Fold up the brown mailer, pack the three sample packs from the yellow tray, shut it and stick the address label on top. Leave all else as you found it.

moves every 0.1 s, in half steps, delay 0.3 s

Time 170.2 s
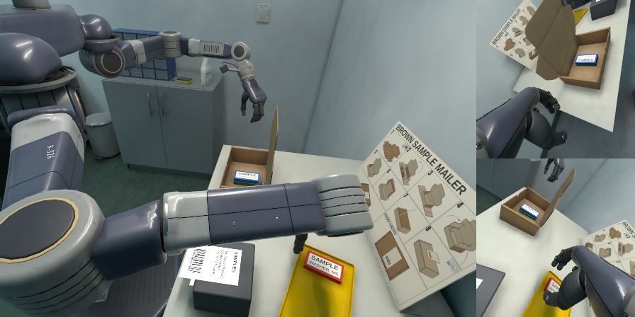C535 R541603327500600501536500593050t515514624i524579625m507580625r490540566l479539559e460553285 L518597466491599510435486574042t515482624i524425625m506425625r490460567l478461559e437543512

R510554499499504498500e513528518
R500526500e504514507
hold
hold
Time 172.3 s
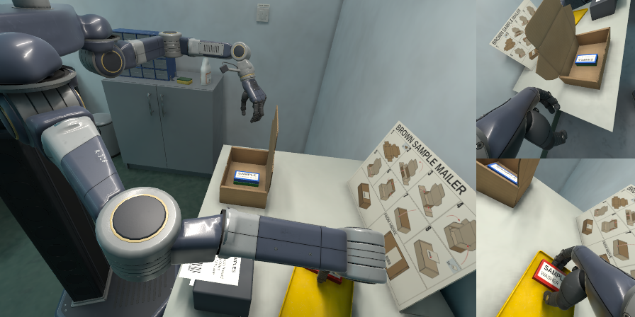C535 R557626325500600500547500588050t515514624i524579625m507579625r490540566l479539559e472564297 L518597466491599510435486574042t515482624i524425625m506425625r490460567l478461559e436543512

Rt500499500i500498500m500499500
Rt500506499i499497499m500497499r500500499
Rt501513498i499494499m500494498r500500497l501500498
Rt502519497i499492499m500492498
Rt501517497r500500497l501500497
Rt501518496i499491498m499491498r500500497
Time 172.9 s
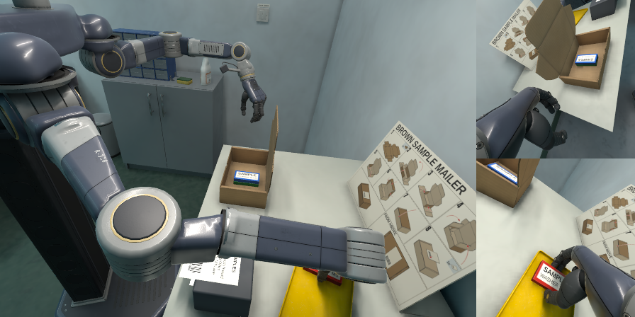C535 R557626325500600500547500588043t515517625i524575625m507575625r490540566l479539559e472564297 L518597466491599510435486574042t515482624i524425625m506425625r490460567l478461559e436543512

Rr500500497l501500498
Rr500500497l500500498
hold
Ri500491499r500501497l500500498
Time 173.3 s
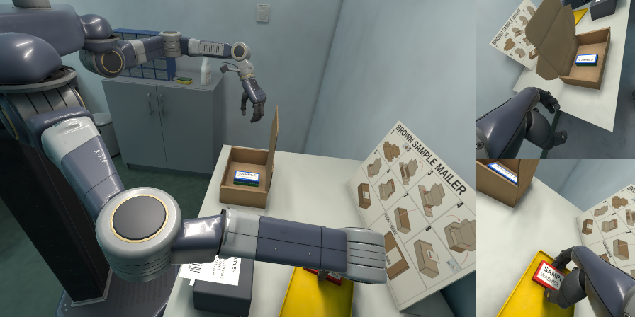C535 R557626325500600500547500588040t515520624i523575625m507575625r490540562l479539556e472564297 L518597466491599510435486574042t515482624i524425625m506425625r490460567l478461559e436543512

R498482501
R498454501r500501498l500501498e500474494
R488434502500498497500e494466481
R474432504500494500500r499501499e482466476
R453440506500490500500
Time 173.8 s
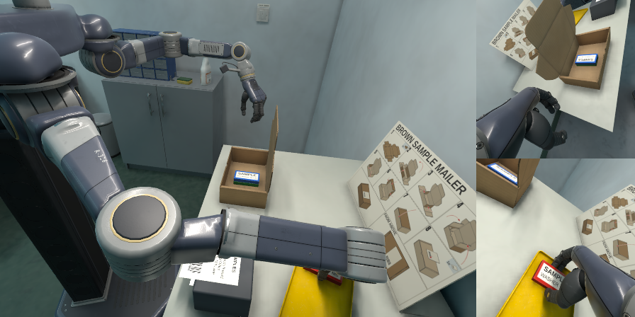C535 R557625325500600500547500588040t515520624i524574625m506574625r491541558l479539553e472563297 L519597466491599510435486574042t515482624i524425625m506425625r490460567l478461559e436543512

R429450513500486500500r499501499l500501499
R412456517500482500500
R405462521501480502500e445488460
R403468527501482502500e446484464
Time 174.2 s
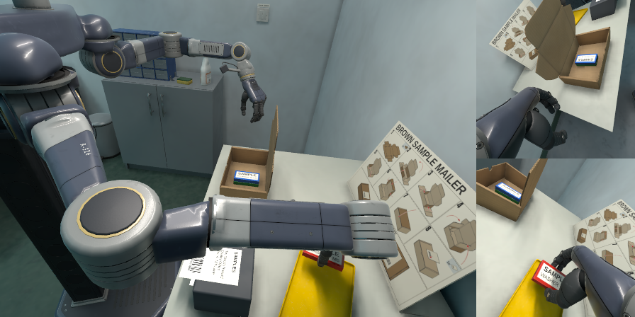C535 R552612326500600500543500590040t515520624i524574625m506574625r490542557l479540552e467556291 L518597466491599510435486574042t515482624i524425625m506425625r490460567l478461559e436543512

R405476536501484502500e449490470
R410486548501486502500e454494476
R413492558501488502500
R422496566501490502500
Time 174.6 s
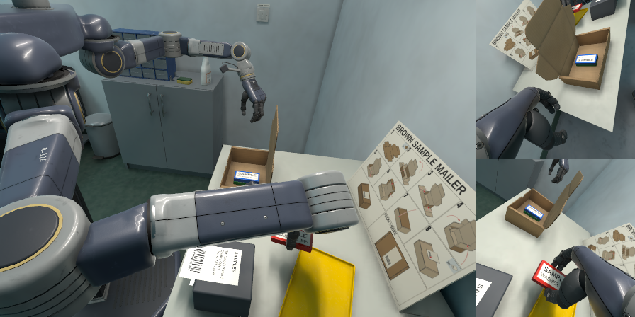C535 R532603330501600500531500595040t515520624i524574625m506574625r490542556l478541551e454553281 L518597466491599510435486574042t515482624i524425625m506425625r490460567l478461559e436543512

R436498573500492500500e492498496
R455500580500494500500e515492506
R474500587501494502500e541494518
R492500596e560494528
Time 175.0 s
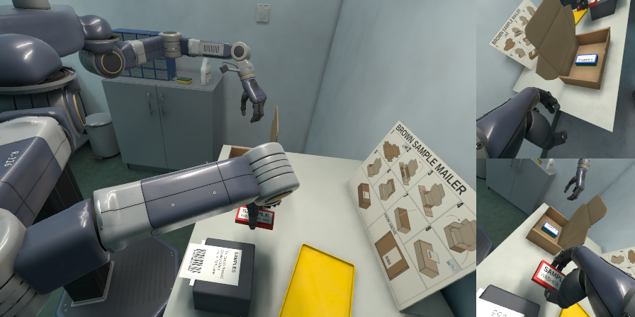C535 R513601342500600500522500598040t515520624i524574625m506574625r490542556l478541551e445553276 L518597466491599510435486574042t515482624i524425625m506425625r490460567l478461559e437543512

R509502600500498500500e577488542
R517502604500498500500e581492549
R520502604502496499500e582494559
R520502604e579494569
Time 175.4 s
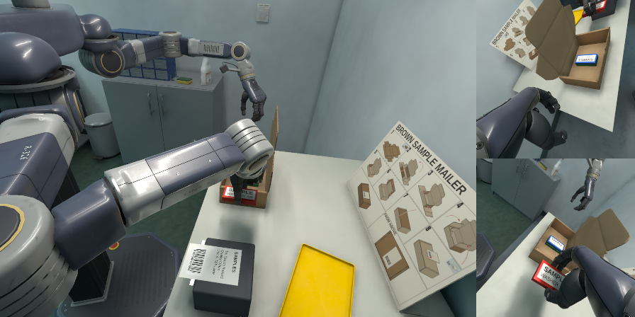C535 R507602361500600500518500598040t515520624i524574625m506574625r490542556l478541551e452551280 L518597466491599510435486574042t515482624i524425625m506425625r490460567l478461559e437543512

R520502604e575494573
R516512596502498499500e564500572
R515530582
R511544559
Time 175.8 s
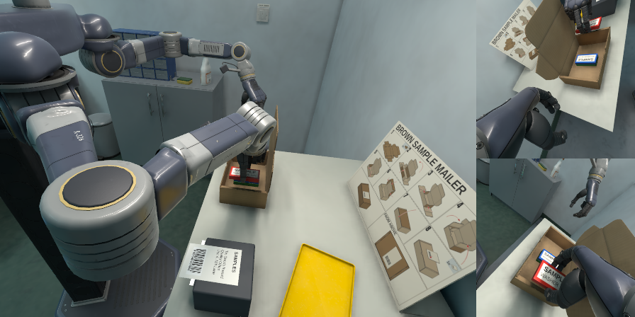C535 R512603384500600500516500599040t515520624i524574625m506574625r490542556l478541551e470549292 L519597467491599510435486574042t515482624i524425625m506425625r490460567l478461559e437542512

R503562531
R500560513
R500546503e502522509
R497528500
